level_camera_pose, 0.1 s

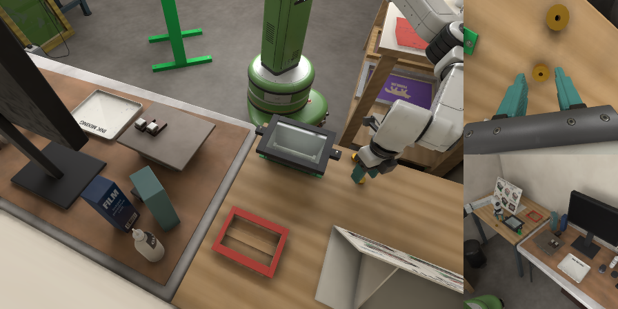R 358 652 385, 1 100 0, 95 0 32, 42. Base. Camera 692, -2 81 58, 100 3 0
R590663346501600500595500532042 B500500500

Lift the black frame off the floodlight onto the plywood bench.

R589651347501600500595500532042
